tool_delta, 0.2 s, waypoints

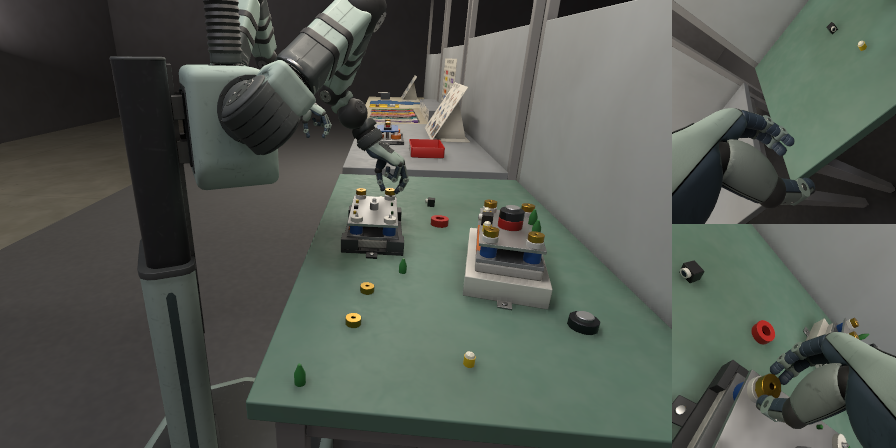R 136 300 1005, 0 100 -1, 95 0 -31, 23, tips 13 21 104, 20 57 105, 5 57 106, -8 36 47. L -63 232 1373, 1 100 0, -100 1 -3, 37, tips 12 -15 105, 20 -64 105, 5 -64 105, -8 -34 55. Base. Camera 1248, 0 37 93, 100 -1 0

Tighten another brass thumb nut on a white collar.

R500500501500500444510t499494500i500505500m500506500r500499503 L501500500499500500501t500500500i501500501m500500500r500500499 B500500500
